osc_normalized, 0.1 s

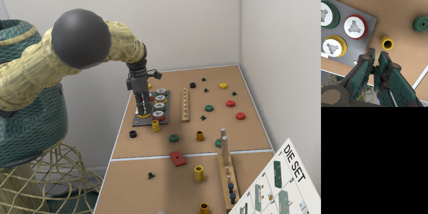R 510 -150 96, 0 -1 -100, -17 -99 1, 10. Base. Camera 447 -1187 676, 10 87 -49, 97 -19 -13

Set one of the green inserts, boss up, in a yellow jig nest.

[0.039, 0.139, -0.017, -0.002, -0.004, 0.060, 1.00, 0.000, 0.000, 0.000]
